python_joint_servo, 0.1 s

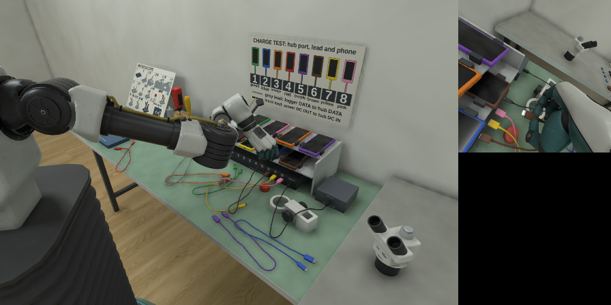R joints -7 68 86 38 -102 140, 275 -691 895, 11 -11 -99, -78 -63 -1, 0, tips 18 35 106, 19 56 108, 7 45 63, -11 44 56, -22 42 51. Torso joints 359. Base. Camera -536 -470 1442, 85 -9 -52, -13 -99 -4
arm.servo_j([-0.121, 1.187, 1.508, 0.667, -1.782, 2.451])
arm.gripper.move(0.000)
arm.move_thumb(0.018, 0.035, 0.106)
arm.move_index(0.019, 0.056, 0.108)
arm.move_middle(0.007, 0.045, 0.063)
arm.move_ring(-0.011, 0.044, 0.056)
arm.move_little(-0.022, 0.042, 0.051)
torso.move(0.359)
base.move(0.000, 0.000, 0.000)

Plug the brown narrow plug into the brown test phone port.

arm.servo_j([-0.048, 1.080, 1.313, 0.511, -1.660, 2.342])
arm.move_thumb(0.021, 0.053, 0.095)
arm.move_index(0.023, 0.040, 0.097)
arm.move_ring(-0.011, 0.044, 0.055)
arm.move_little(-0.021, 0.042, 0.051)
